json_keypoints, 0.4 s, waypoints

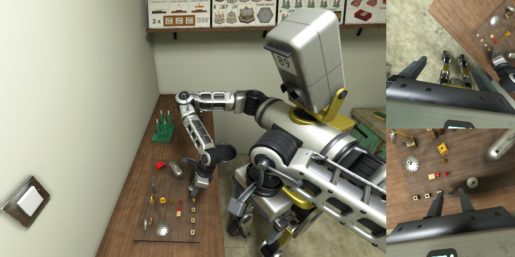R 387 -153 114, 30 -16 -94, -50 -87 -1, 37. L 379 140 378, 0 0 -100, 0 -100 0, 110. Base. Camera 596 275 809, -36 -71 -61, -88 47 -3
{"right": {"points": [351.2, -133.3, 226.6, 400.9, -128.2, 113.9, 372.5, -177.2, 113.4]}, "left": {"points": [378.9, 139.9, 498.3, 378.9, 74.8, 378.4, 378.9, 204.8, 378.3]}, "base": [0.0, 0.0, 0.000]}

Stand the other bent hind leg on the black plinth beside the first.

{"right": {"points": [352.2, -132.8, 209.0, 401.2, -130.0, 96.3, 374.3, -176.4, 96.2]}}
